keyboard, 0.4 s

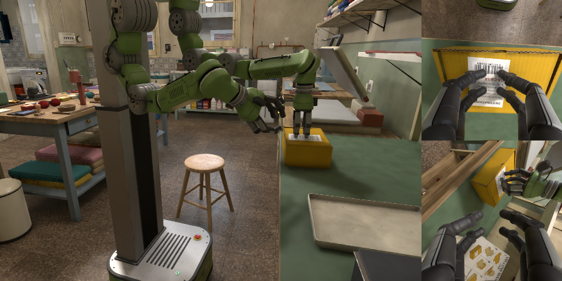R 193 208 775, 75 54 37, 32 -80 50, 27, tips 18 -22 146, 18 22 146, -18 21 147, -18 -21 147. L 338 302 955, 3 100 -2, 21 2 98, 18, tips 18 17 146, 18 -17 146, -18 -17 147, -18 17 146. Base. Camera 1218, 0 33 94, 100 0 0

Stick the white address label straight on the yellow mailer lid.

R> a1 f10 s6 i16 q2 l5 L> a1 r7
